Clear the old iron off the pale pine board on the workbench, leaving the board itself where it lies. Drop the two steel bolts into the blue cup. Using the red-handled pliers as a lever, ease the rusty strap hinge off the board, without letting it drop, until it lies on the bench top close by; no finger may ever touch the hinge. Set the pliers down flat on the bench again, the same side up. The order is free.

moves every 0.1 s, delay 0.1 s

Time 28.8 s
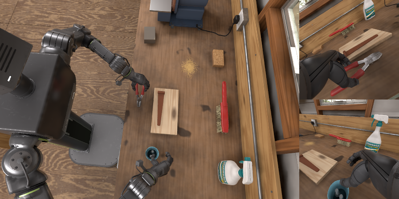C571 R512725259496579561600500508046t512510604i520568605m505568605r492534556l482533550e435673183 L487742348503598478400505506045t513491604i517435605m503432605r489431602l477434592e407709411

R499499500 L512479513519498490500
L513482514521498489500
L513484513519498490500
L511487511516498491500
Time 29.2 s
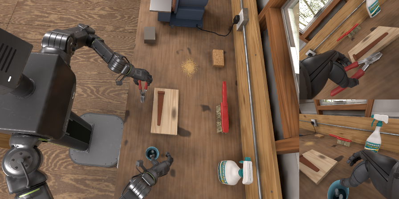C571 R512725259495579561600500508046t512510604i520568605m505568605r492534556l482533550e435673183 L491734353514599499401514506045t513491605i517435605m503432605r489431602l477434592e413710411

L509489509513499493500e508505494
L509489505511500493500e486534461
L509489508512499493500e472551434
L509489513516497492500e475545436
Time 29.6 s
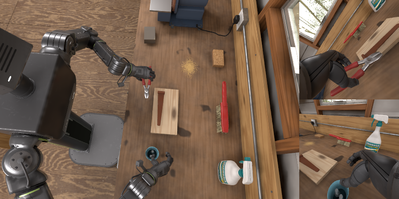C571 R512725259495579561600500508046t512510604i520568605m505568605r492534556l482533550e435673183 L496730357523596516403522508045t513491605i517435605m503432605r489431602l477434592e415713407

L510491516519496491500e485528454
L511494515521497490500e492516470
L510505512517498491500e487513473
L507519508511499494500e480510473
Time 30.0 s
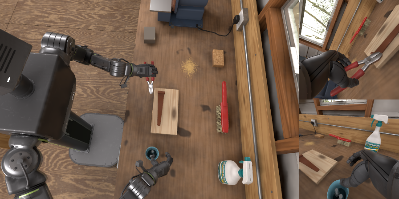C571 R512725259496579561600500508046t512510604i520568605m505568605r492534556l482533550e435673183 L501727362533587538406531511045t513491605i517435605m503432605r489431602l477434592e407727387

L503532505e477506479
L500540502
L498539501
L498534500t499467491r501504500l500503500
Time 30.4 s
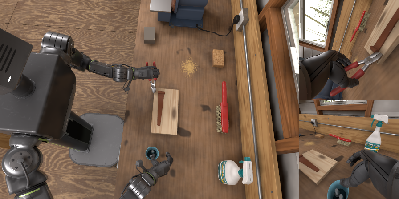C571 R512725259496579561600500508046t512510604i520568605m505568605r492534556l482533550e435673183 L502735364536583544407534512045t513491605i517435605m503432605r489431602l477434592e401728382

L498524500
L499513500
Lt502467492i500518496r500504500l500502500
hold
